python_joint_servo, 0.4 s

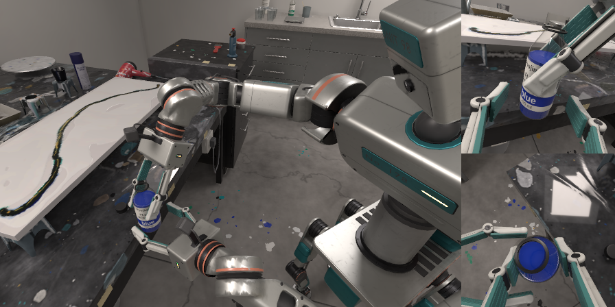R joints 114 56 -64 109 -134 97 0, 736 -288 134, 51 21 -84, 38 -93 0, 51. L joints 80 -8 -43 80 -138 55 -39, 721 -258 103, 31 -92 -25, -95 -32 0, 87. Torso joints 91. Camera 780 164 609, -42 -68 -61, -86 51 3
right.servo_j([1.990, 0.974, -1.115, 1.903, -2.333, 1.687, -0.006])
right.gripper.move(0.051)
left.servo_j([1.389, -0.143, -0.751, 1.391, -2.408, 0.953, -0.677])
left.gripper.move(0.087)
torso.move(0.091)

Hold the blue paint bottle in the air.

right.servo_j([1.989, 0.975, -1.114, 1.904, -2.331, 1.687, -0.007])
right.gripper.move(0.047)
left.servo_j([1.460, -0.216, -0.814, 1.203, -2.321, 0.823, -0.684])
